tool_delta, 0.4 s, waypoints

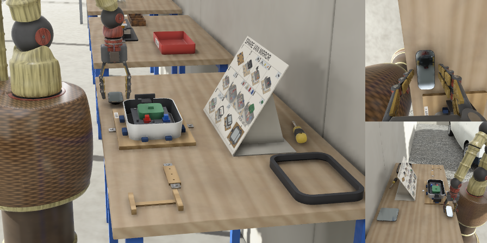R -241 619 2063, 1 100 0, 99 -1 15, 72. Base. Camera 658, 0 33 94, 100 -1 0

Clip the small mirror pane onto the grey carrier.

R500500500500500500471 B500501500
